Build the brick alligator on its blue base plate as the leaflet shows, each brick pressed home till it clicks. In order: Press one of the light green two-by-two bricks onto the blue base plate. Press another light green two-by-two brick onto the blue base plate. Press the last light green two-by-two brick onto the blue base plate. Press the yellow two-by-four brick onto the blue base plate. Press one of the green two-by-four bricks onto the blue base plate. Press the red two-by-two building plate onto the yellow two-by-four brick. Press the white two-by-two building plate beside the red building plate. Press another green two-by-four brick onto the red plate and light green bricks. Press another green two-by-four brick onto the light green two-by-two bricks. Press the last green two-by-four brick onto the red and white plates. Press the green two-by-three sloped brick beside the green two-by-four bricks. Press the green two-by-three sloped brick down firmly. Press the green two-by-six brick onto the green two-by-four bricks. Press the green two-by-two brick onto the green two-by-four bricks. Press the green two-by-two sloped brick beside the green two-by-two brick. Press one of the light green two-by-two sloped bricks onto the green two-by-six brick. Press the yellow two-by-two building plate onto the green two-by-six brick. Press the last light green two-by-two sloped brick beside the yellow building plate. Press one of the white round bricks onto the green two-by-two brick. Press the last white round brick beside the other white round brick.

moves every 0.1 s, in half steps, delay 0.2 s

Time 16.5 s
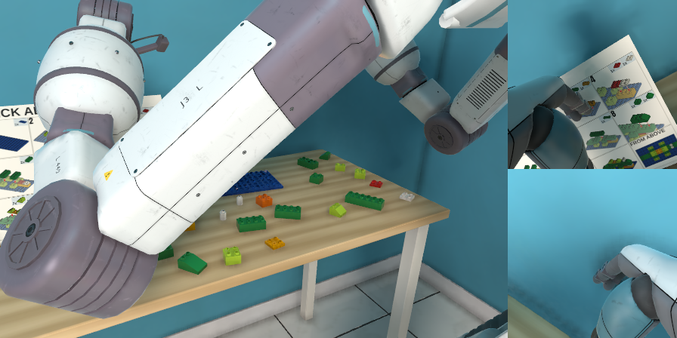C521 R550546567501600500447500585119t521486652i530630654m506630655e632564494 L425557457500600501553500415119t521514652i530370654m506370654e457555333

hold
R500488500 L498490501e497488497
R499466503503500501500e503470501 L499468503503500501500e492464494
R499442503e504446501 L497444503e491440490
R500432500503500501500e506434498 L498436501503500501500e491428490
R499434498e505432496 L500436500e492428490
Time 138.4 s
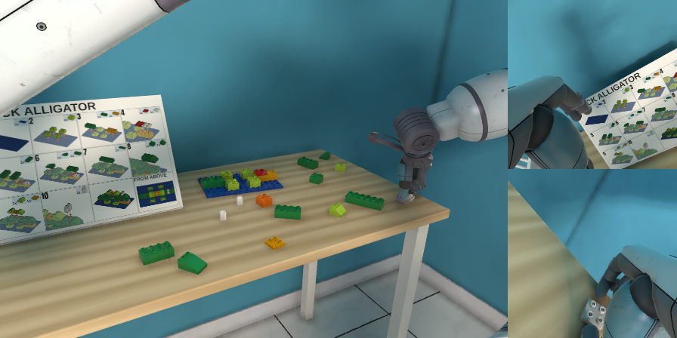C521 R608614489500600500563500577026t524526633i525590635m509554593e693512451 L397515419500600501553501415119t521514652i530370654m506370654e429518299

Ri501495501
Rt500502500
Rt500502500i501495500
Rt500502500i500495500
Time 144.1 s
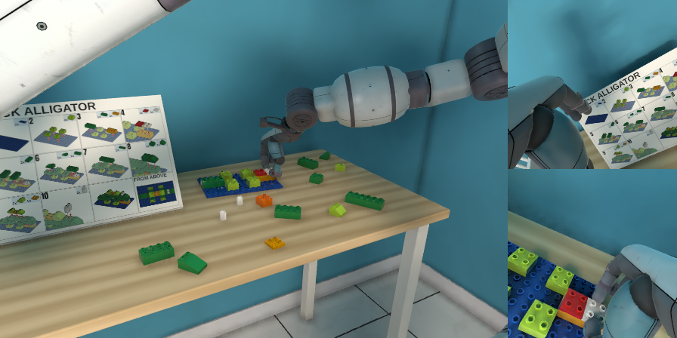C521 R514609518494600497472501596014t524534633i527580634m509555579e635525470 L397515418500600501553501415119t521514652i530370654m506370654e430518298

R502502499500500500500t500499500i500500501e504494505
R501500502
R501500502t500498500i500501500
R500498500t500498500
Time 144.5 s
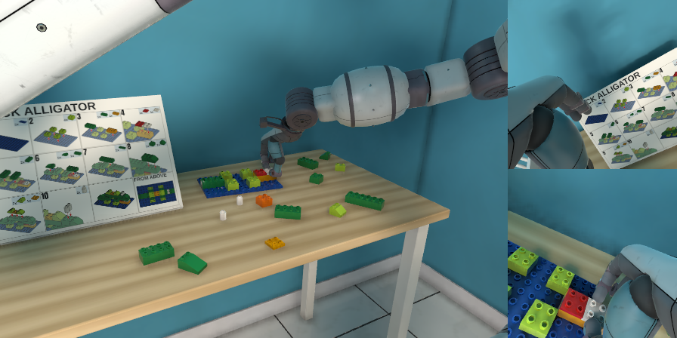C521 R514609518494600498472501596014t524534633i527580634m509555579e635525471 L397515419500600501553500415119t521514652i530370654m506370654e429518298

R502498499t500496500i500503499
R500496500t500493500i499508500m500499504
R500492500i499508500m500500507
R503472501500498500500t500498500i499506501m500500507
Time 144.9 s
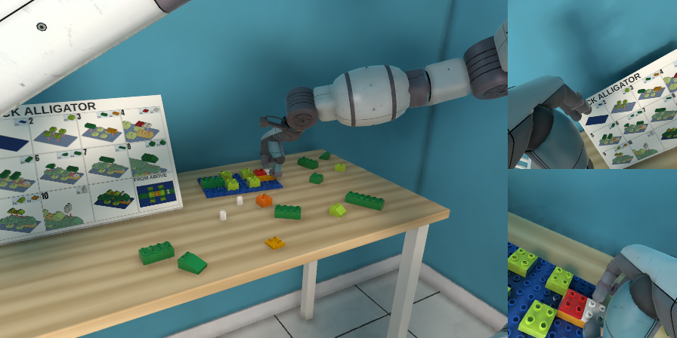C521 R514608518493600498472500596018t524531633i527582634m509555579e635524471 L397515419500600501553501415119t521514652i530370654m506370654e429518299

R504456501500496500500m500500507
R503464503i499501500m500499506
R500488500m500500505
Rm500500503
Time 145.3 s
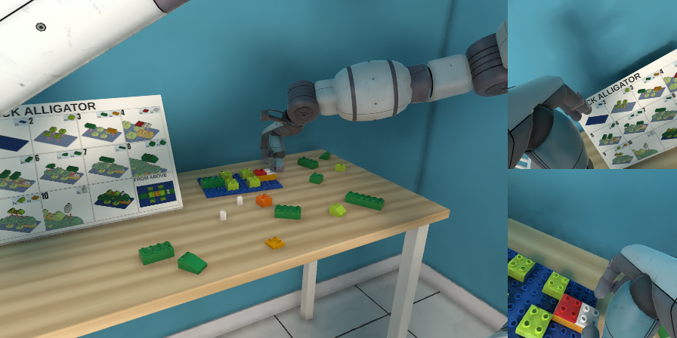C521 R515603518493600498471500596026t524526633i525590635m509555588e637522472 L397515419500600501553501415119t521514652i530370654m506370654e429518299

hold
hold
R501502497
Rt500499502i500502503m500500501
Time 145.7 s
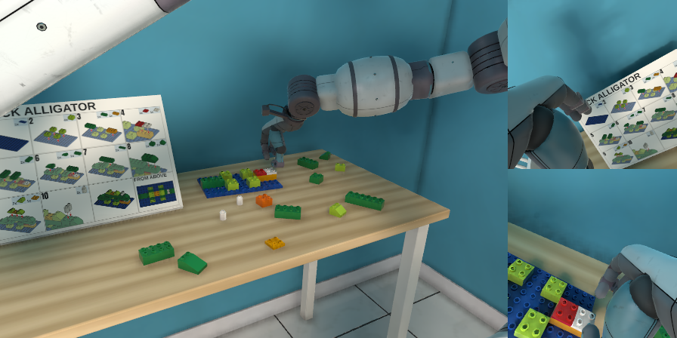C521 R515601518493600498470500595026t524526633i525590635m509554593e638521473 L397515419500600501553501415119t521514652i530370654m506370654e429518299

Rt500494510i499510512m499501514
Rt501480518i501524518m498513538
Rt502470517i503530514m497548555
Rt500470508i505523506m498571543
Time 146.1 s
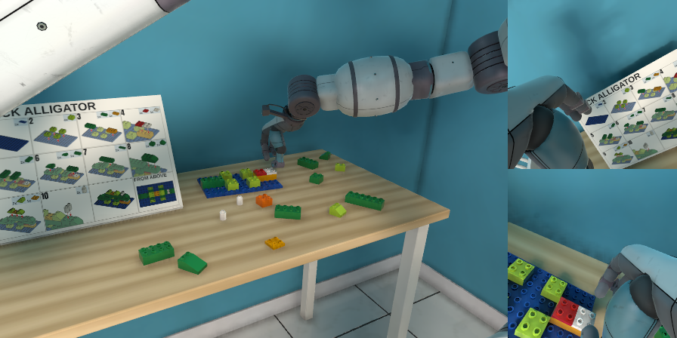C521 R515601518493600498470500595030t524524637i524595640m508554597e638521473 L397515419500600501553501415119t521514652i530370654m506370654e429518299

Rt497482501i505511501m499560520
Ri503504500m500527502
Rt497496499i501503499m500510499
Rm500504500
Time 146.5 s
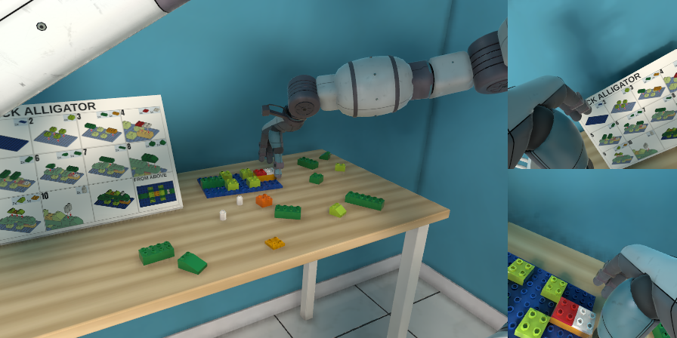C521 R515601518493600498470500595113t524490653i529627654m505620655e638522473 L397515419500600501553501415119t521514652i530370654m506370654e429518299

hold
Ri500501500m500499500
R503486501t500503501i500499500m500494500
R506462504500498500500t500507501i500495499m500491500
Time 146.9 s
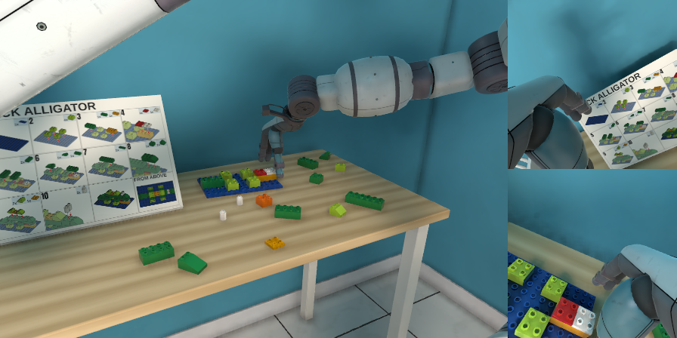C521 R515601518493600498470500595119t521486652i530625655m505630654e638522473 L397515419500600501553501415119t521514652i530370654m506370654e429518299

R523454524501490497500t500510501i500492500m500490500e528462516
R549466547503478497500t500510500i500491499m500490500e550450517
R572484567503470497500t500510500i500491500m500490500e566448514
R583498574501468497500t500510500i500495500m500495500e568452509
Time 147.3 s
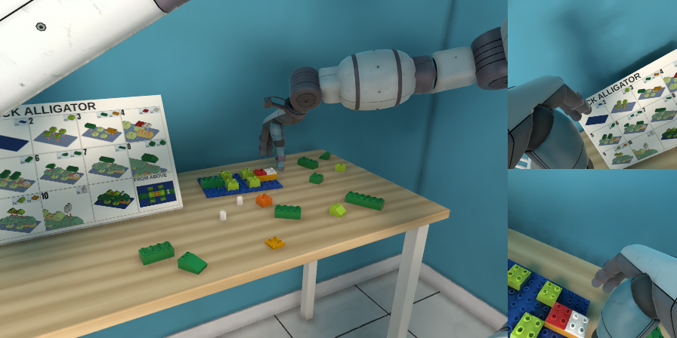C521 R517595520494600498468500595107t521494653i530620655m506621654e640518474 L397515419500600501553501415119t521514652i530370654m506370654e429518299

R582504578503468497500t500506500i500495500m500495500e561456505
R581508579504468499500t500501500i500499500m500499500e552458504
R573518569504470499500t500504500i500496500m500497500e539466504
R564526559504474499500t500502500i500498500e527474504
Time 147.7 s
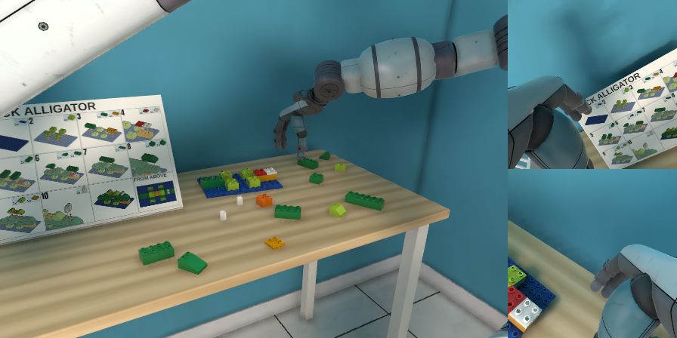C521 R532593534497600500448499585086t521505653i529611655m506612654e653508477 L397515419500600501553501415119t521514652i530370654m506370654e429518299

R543530541504480499500t500503500i500498500
R523532524502488499500t500501500m500498500
R509526508500494500500m500499500
R504518501
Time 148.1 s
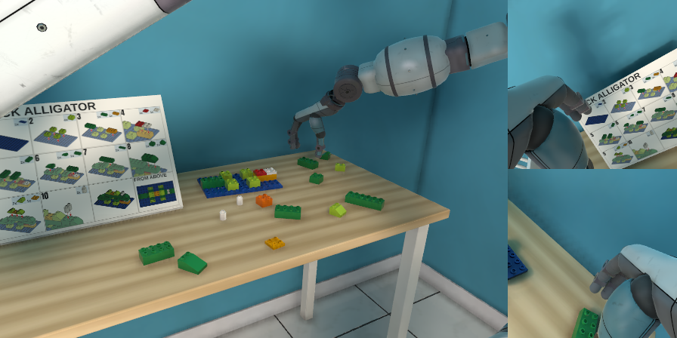C521 R545598546498600502432498574081t521508653i529608655m506609654e658503477 L397515419500600501553501415119t521514652i530370654m506370654e429518299

hold
hold
hold
R497510499500498500500
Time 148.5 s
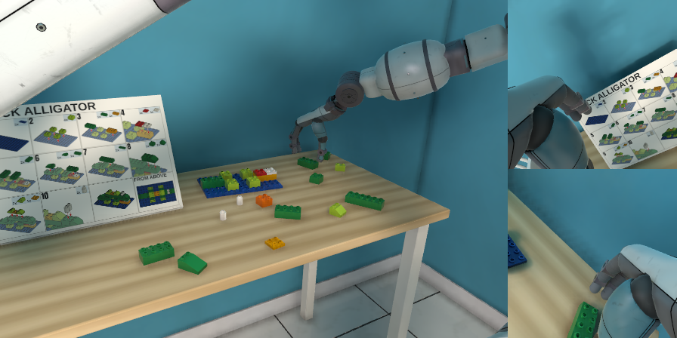C521 R546602547498600502430498572080t522508653i529608655m506608654e658504477 L397515419500600501553501415119t521514652i530370654m506370654e429518299

R497520499
R499524498
R500520500
R500516500
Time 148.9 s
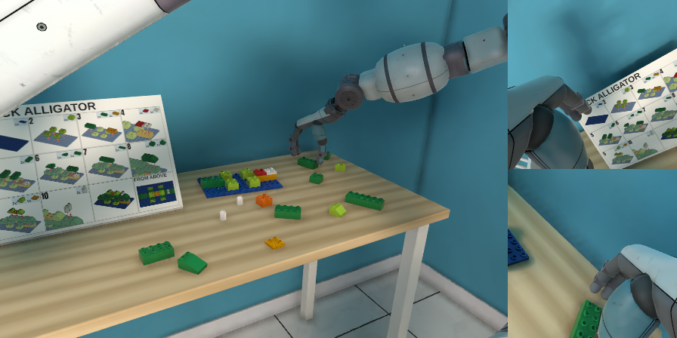C521 R546605547499600501430498571080t522508653i529608655m506608654e657504477 L397515419500600501553501415119t521514652i530370654m506370654e429518299

R500514500
hold
hold
hold
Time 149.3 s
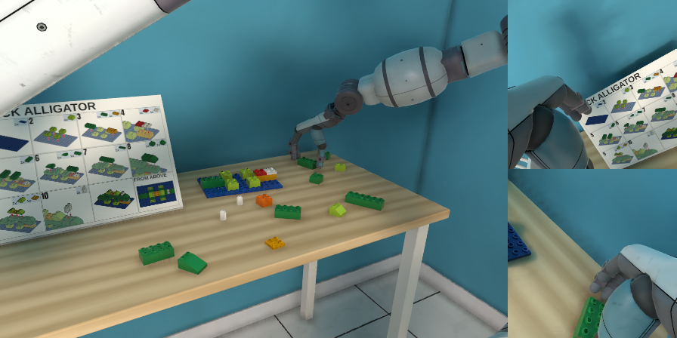C521 R546608547498600502430498571080t522508653i529608655m506608654e656506477 L397515419500600501553501415119t521514652i530370654m506370654e429518299

Rt500504500i500496500m500496500
Rt500507500i500493500m500493500
Rt500510500i500490500m500490500
Rt500511500i500490500m500490500
Rt500510500i500495500m500494500
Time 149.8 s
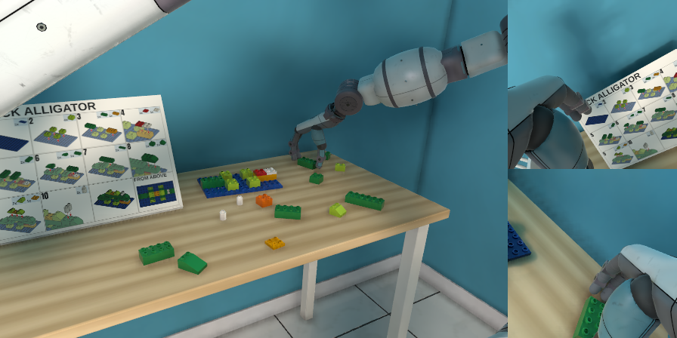C521 R546608547498600502430498571076t522510653i529606655m506606654e656506477 L397515419500600501553501415119t521514652i530370654m506370654e429518299

Rt500499500i501500500m501500500
Rt500509499i500494499m500498499
Rt501520497i500486498m500493498
Rt502528495i500482497m500490498
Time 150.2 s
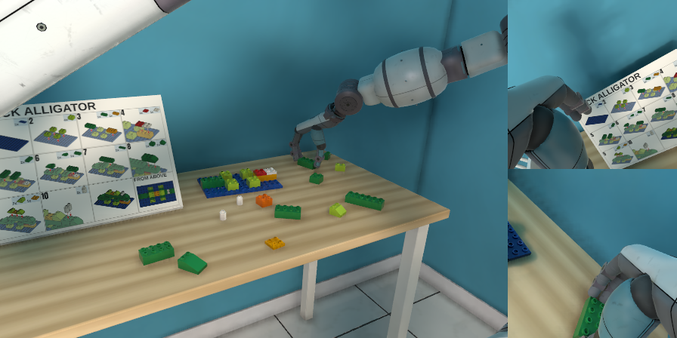C521 R546608547498600502430498571061t522517654i530598655m506598655e656506477 L397515419500600501553501415119t521514652i530370654m506370654e429518299

hold
R500486500t502528495i500480497m500489498
R499464498
R486448490500506500500
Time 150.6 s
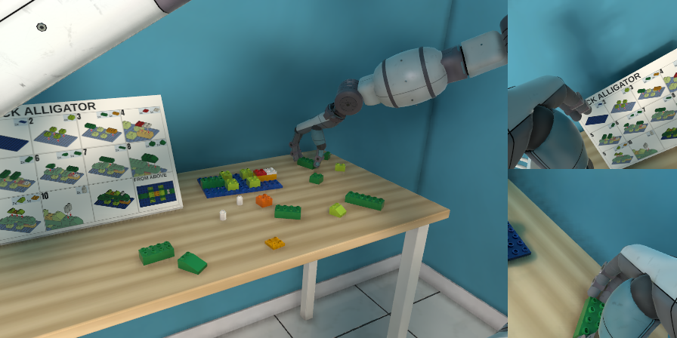C521 R546608547498600502430498571058t522519653i530597654m506598654e656506477 L397515419500600501553501415119t521514652i530370654m506370654e429518299

R460446469500512500500
R433458450500518500500e480510502
R418468443500520500500e461520502
R412480438500520500500e450528502
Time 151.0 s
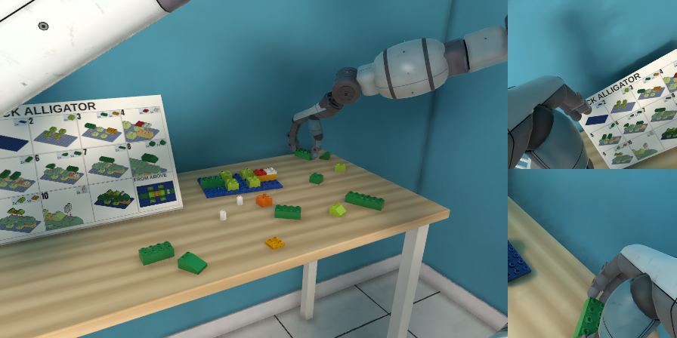C521 R541598543498600502434497575058t522518653i530596654m506597654e657505477 L397515419500600501553501415119t521514652i530370654m506370654e429518299

R414486436500520500500e441534500
R416494435499522498500e434538498
R414492438499522498500e427536496
R412494438500520500500e420536494
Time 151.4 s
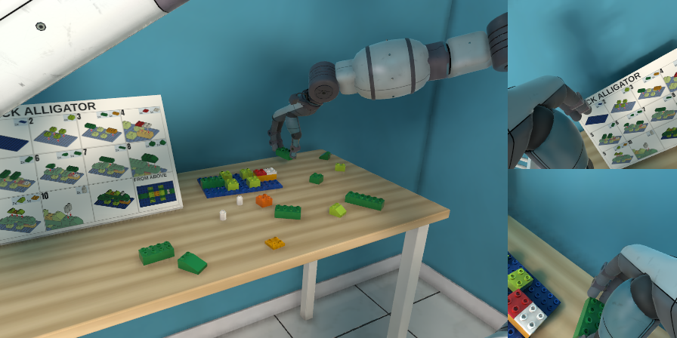C521 R524594531498600502446497584058t522518653i530596654m506597654e648510477 L397515419500600501553500415119t521514652i530370654m506370654e429518299

R414502436502520499500e417536491
R421508439501520497500e418536489
R431510449499516498500e424532487
R451516466500512500500e443524487
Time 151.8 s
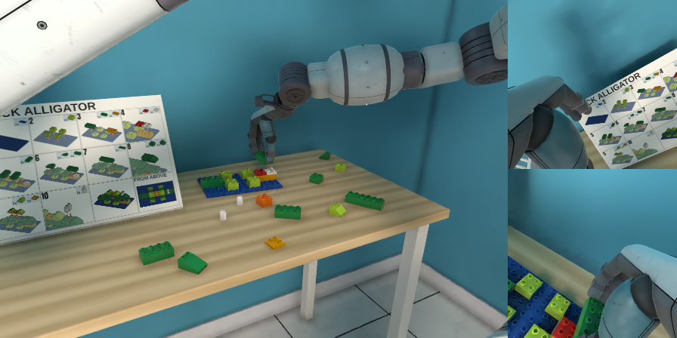C521 R506593518499600502460497591058t522518653i530596654m506597654e633517476 L397515419500600501553500415119t521514652i530370654m506370654e429518299

R472524480
R491524490500504500500t503529494i499481497
R497514499
R498504501
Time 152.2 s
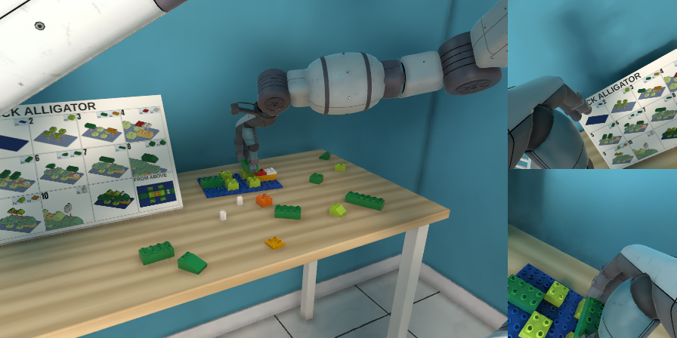C521 R497597511499600502467498594058t522518653i530596654m506597654e621523473 L397515419500600501553501415119t521514652i530370654m506370654e429518299

hold
hold
hold
hold
R503506501501498502500
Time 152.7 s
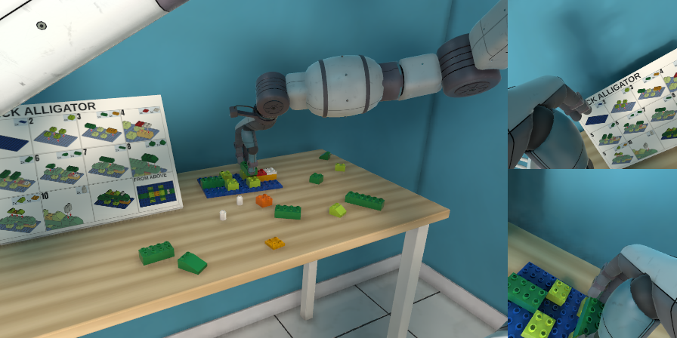C521 R497598511499600502467498594058t522519653i529597655m506597654e620524472 L397515419500600501553501415119t521514652i530370654m506370654e429518299

R503512503501496502500
R503512503501496502500
R500506500
R499504498
R501504497
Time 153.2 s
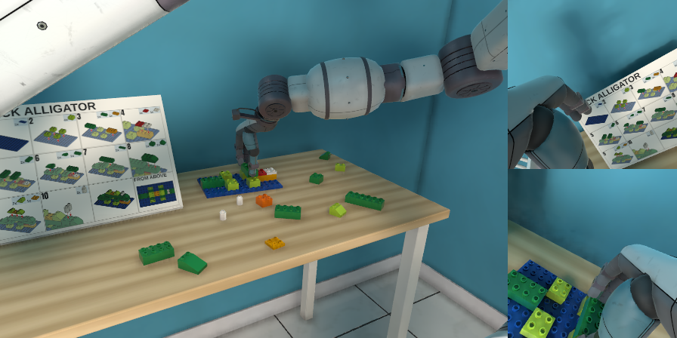C521 R498600512498600502465497594058t522519653i529597655m506597654e621524472 L397515419500600501553501415119t521514652i530370654m506370654e429518299

hold
R504502501
R503504503
R501504504
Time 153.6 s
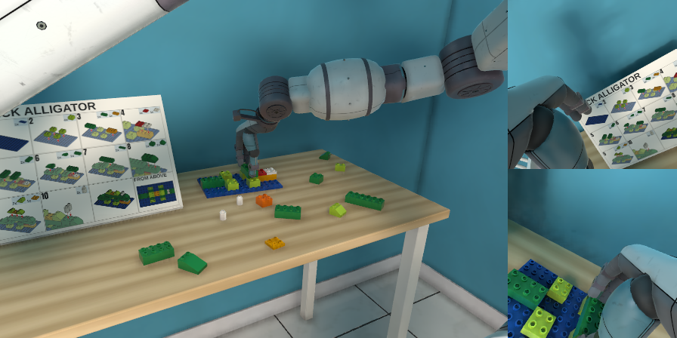C521 R498600511498600503465497594058t522519653i529597655m506597654e621524472 L397515419500600501553501415119t521514652i530370654m506370654e429518299

R497502503t500528494
R496502501
R497502499
R499502498
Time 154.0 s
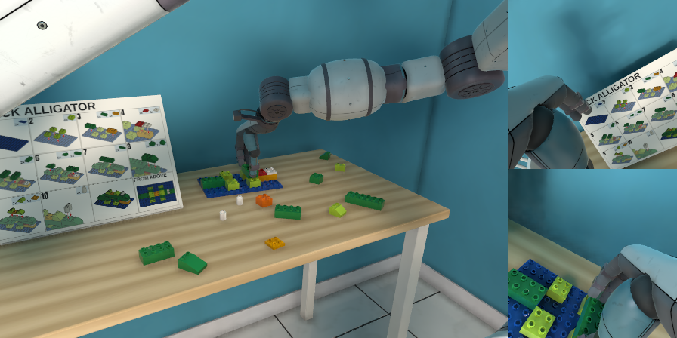C521 R498600512498600502465497594058t522519653i529596655m505597654e621524472 L397515419500600501553501415119t521514652i530370654m506370654e429518299

hold
R502506499
R502510499
R500516500
R500524500
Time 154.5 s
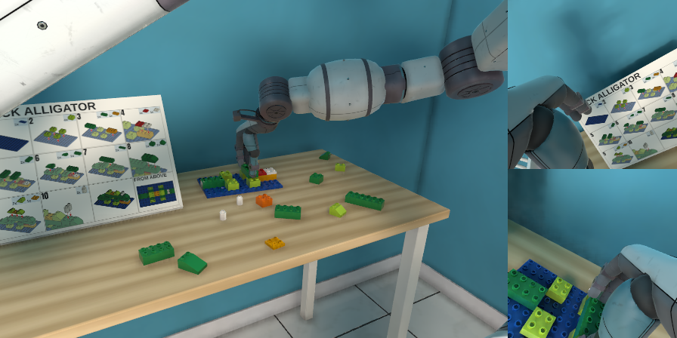C521 R498600512498600503465497594058t522519653i529596655m505597654e621525472 L397515419500600501553501415119t521514652i530370654m506370654e429518299

R502530499
R502528499
hold
hold
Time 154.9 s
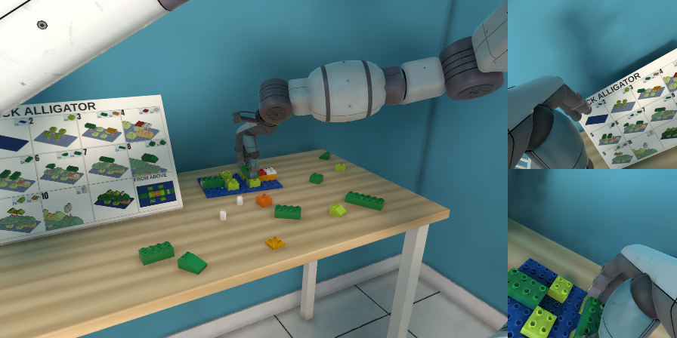C521 R498601512498600503465497594058t521518653i529596655m505596654e621525471 L397515419500600501553501415119t521514652i530370654m506370654e429518299

hold
R502514499t501522497i500485498m501492499
R500502500500500500500t500507500i500495500m500497500e504496505
R500500500t500499500i499500500m499500500
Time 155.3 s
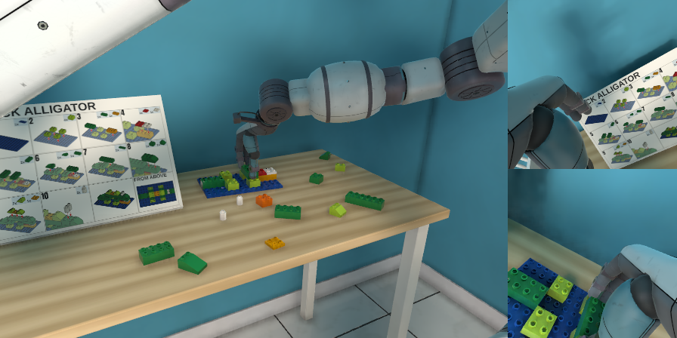C521 R498602512497600503465496594058t521519652i529596654m505596654e621525471 L397515418500600501553501415119t521514652i530370654m506370654e430518298

Ri500501500m500501500
Rt500500499
R500498500t500499500i500501500m500501500
R500496500t500498500i500502500m500503500
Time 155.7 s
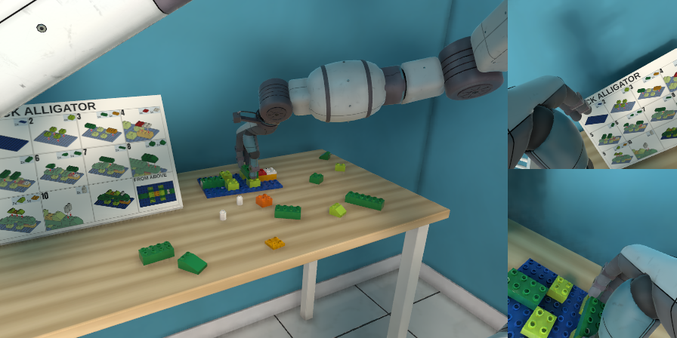C521 R498601512497600503466497594061t521517653i529598655m505598654e621525472 L397515419500600501553500415119t521514652i530370654m506370654e429518299

R500490500t500494501i500507500m500507500
R503472495500496500500t500492501i501509500m500509500
R506456487500490500500
R517460467500478500500t500497500
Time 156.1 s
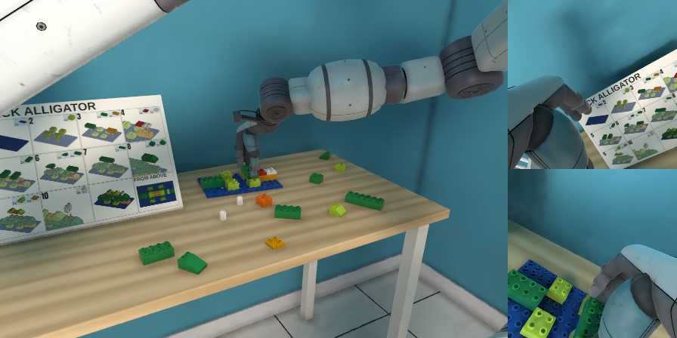C521 R498601512497600503465496594065t521515652i529600655m505600654e621525472 L397515419500600501553501415119t521514652i530370654m506370654e429518299

R527478447499468498500e556476511
R533492434499462498500m501500500e564478509
R533494433498460501500e563478505
R535500432497460499500e562478503
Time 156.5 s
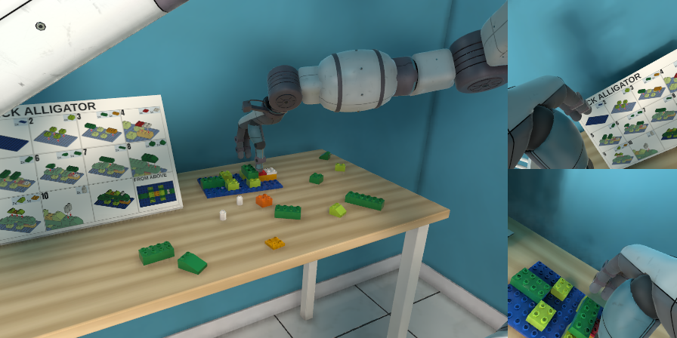C521 R501593506497600503453496588080t521508653i530608655m505608654e629521474 L397515419500600501553501415119t521514652i530370654m506370654e429518299

R533500433497460499500e556476503
R535504432497460499500e553478502
R535504432498460501500e549476503
R535506432498458501500
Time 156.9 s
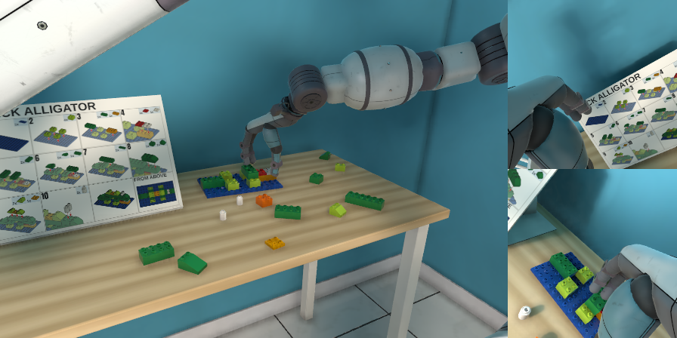C521 R507592492497600502430496571080t521508653i530608655m506608654e641516475 L397515419500600501553501415119t521514652i530370654m506370654e429518299

R533506433497458499500
R533508433497460499500
R533512433499460498500
R531518435500460500500
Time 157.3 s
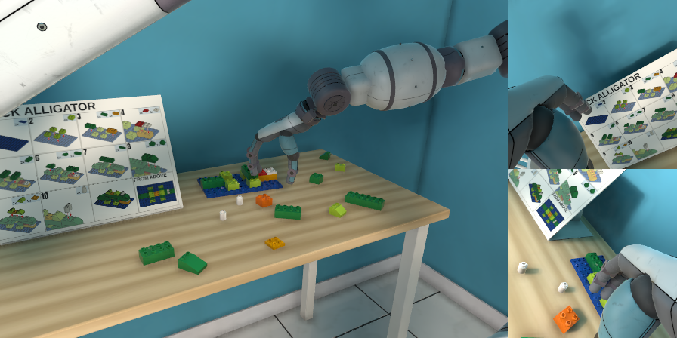C521 R514593478497600502412497548080t521508653i530608655m506608654e651512475 L397515419500600501553501415119t521514652i530370654m506370654e429518299

R529522440498462501500e516476505
R522530459497472499500
R512530479497482499500
R505526490
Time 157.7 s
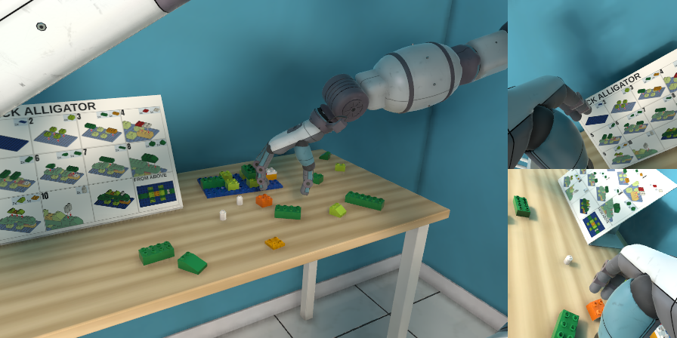C521 R521596464497600502403497522080t521508653i530608655m506608654e656508476 L397515419500600501553501415119t521514652i530370654m506370654e429518299

hold
R500504500500500500500
hold
hold
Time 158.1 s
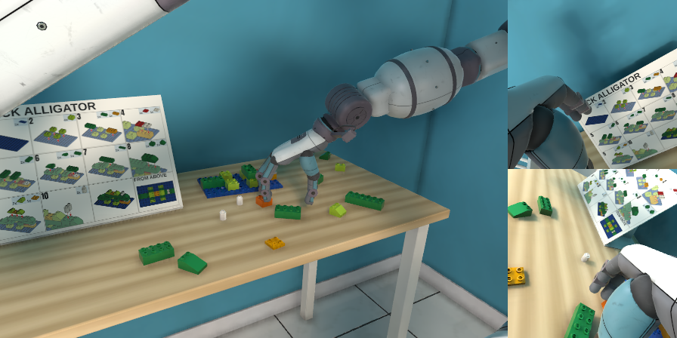C521 R522600462497600500401497514080t521508653i530608655m506608654e656507476 L397515419500600501553501415119t521514652i530370654m506370654e429518299

hold
R499514496
R499528492500498500500
R501534491
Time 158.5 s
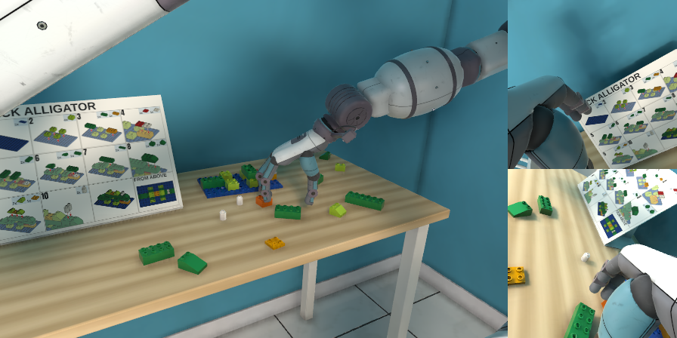C521 R522600462497600501401497514080t521508653i530608655m506608654e656507476 L397515419500600501553501415119t521514652i530370654m506370654e429518299

R499524498
R500516500
R500512500
hold
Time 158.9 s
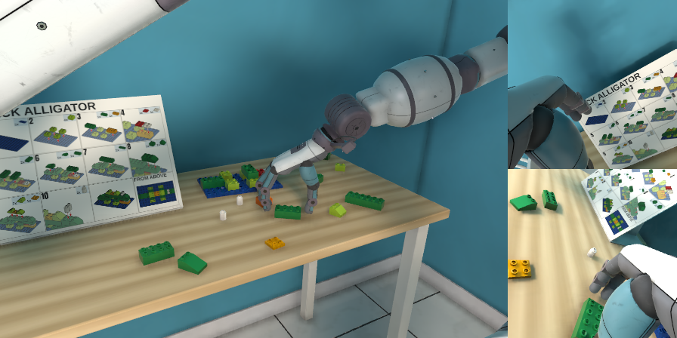C521 R522606461497600501401497513080t521508653i530608655m506608654e655510475 L397515419500600501553501415119t521514652i530370654m506370654e429518299

hold
hold
Rt500504500i500497500m500497500
Rt500508500i500493500m500493500
Rt500511500i500490500m500490500
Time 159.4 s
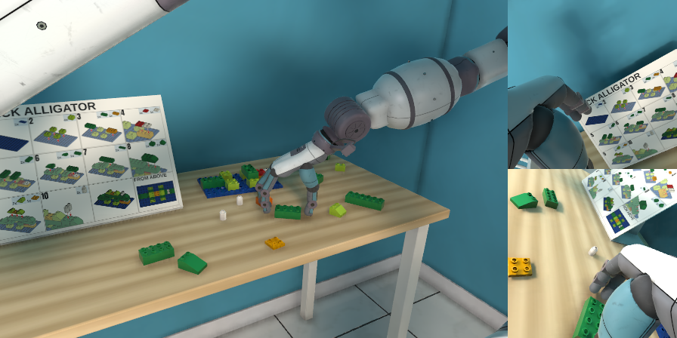C521 R522607461497600501401497513080t521508653i530608655m506608654e655511474 L397515419500600501553501415119t521514652i530370654m506370654e429518299

Rt500511500i500489500m500489500
Rt500499500i500499500m500499500
Rt500506500i500496500m500499500
Rt501518498i500490499m500497499
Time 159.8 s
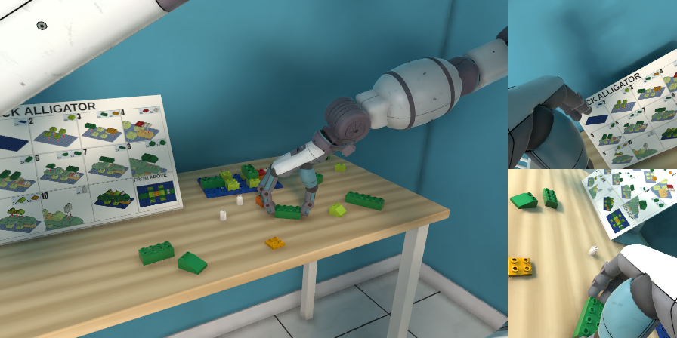C521 R522607461497600501401497513061t521517653i530598655m506598654e655511474 L397515419500600501553501415119t521514652i530370654m506370654e429518299

Rt502529495i500483497m500492498
R500486500500502500500t502526495m500492498
R499460503500504500500t502528495i499480497m500488498
R486446515500514500500e501484508
R469450533500528500500
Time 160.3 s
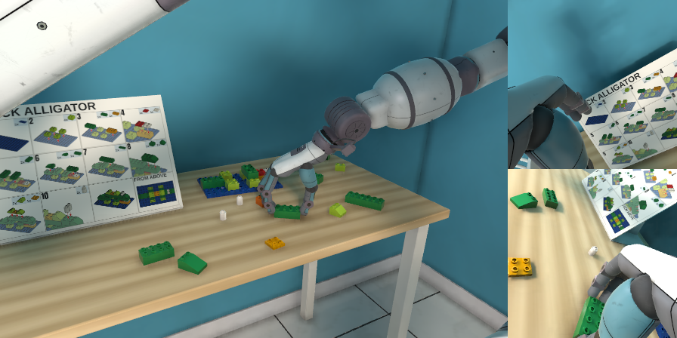C521 R522606460497600501401497514058t521520653i530598655m506598654e655511474 L397515419500600501553501415119t521514652i530370654m506370654e429518299

R453464549499538498500
R448474559499540498500
R445482562500542500500
R445488562501542502500e445528499
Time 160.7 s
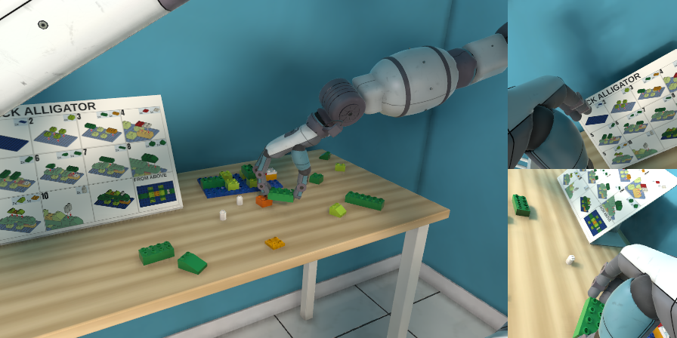C521 R517597466498600501405498531058t521519653i529597655m506597654e653511475 L397515419500600501553501415119t521514652i530370654m506370654e429518299

R445490562503542501500
R443492565502540499500
R443496563502540499500
R443498563502542499500e425524495
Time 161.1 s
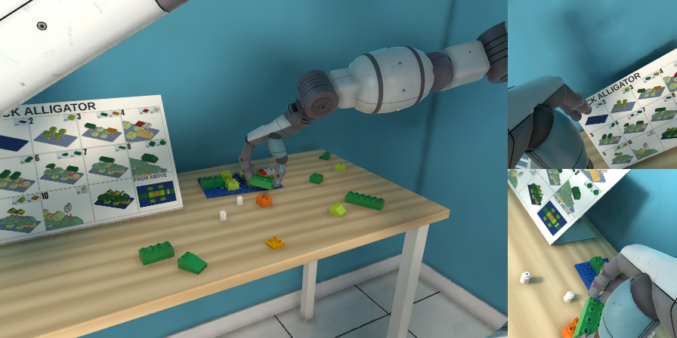C521 R506594479498600501418498557058t521519653i529597655m506597654e642516475 L397515419500600501553501415119t521514652i530370654m506370654e429518299

R445500562502542499500e420522494
R443500565502542499500e416518494
R445504562504540499500e414518488
R445506562504540501500e412516487
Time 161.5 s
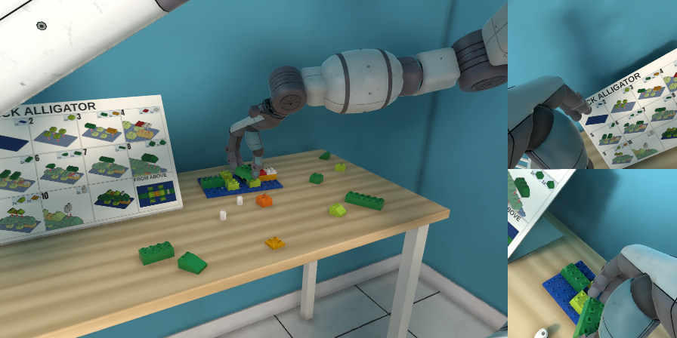C521 R495593492498600501438499578058t521519653i529597655m506597654e627521474 L397515419500600501553501415119t521514652i530370654m506370654e429518299

R455516550503534501500
R474528530502522499500
R490526514502512499500
R497516505
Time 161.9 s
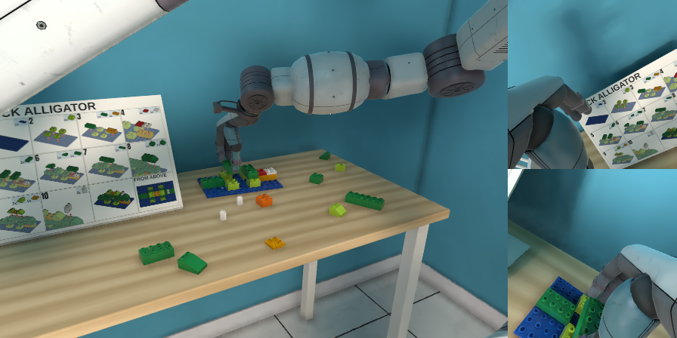C521 R484595504499600501461498592058t521519653i529597655m506597654e610525471 L397515419500600501553501415119t521514652i530370654m506370654e429518299

hold
hold
R497500499502500499500
hold
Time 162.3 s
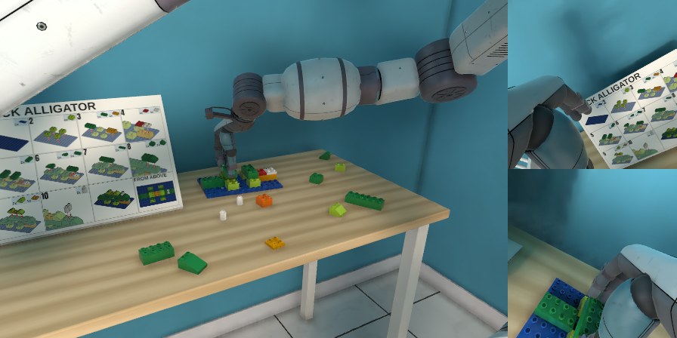C521 R483598506499600502466498594058t521519653i529597655m506597654e606526470 L397515419500600501553501415119t521514652i530370654m506370654e429518299

hold
R501504502
R501508502501498502500
R500510500
